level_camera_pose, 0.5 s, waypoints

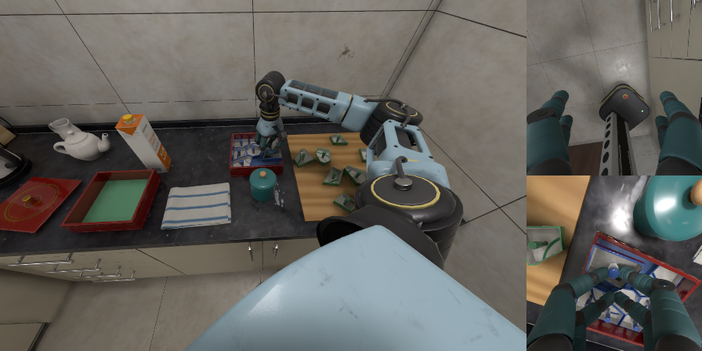R 22 448 483, 0 100 -1, -88 0 -48, 8, tips 18 -13 130, 19 11 130, -19 6 128, -19 -5 128. L -463 359 -156, 0 100 0, 14 0 99, 112, tips 19 66 131, 19 -66 131, -19 -66 131, -19 66 131. Base. Head -40 52. Camera 1299, 0 78 62, 100 0 0
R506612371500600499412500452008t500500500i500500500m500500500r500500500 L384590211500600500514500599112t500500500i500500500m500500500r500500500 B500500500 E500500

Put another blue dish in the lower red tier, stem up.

R505620370500600498410499456000t500510496i500486493m500492495r500509495
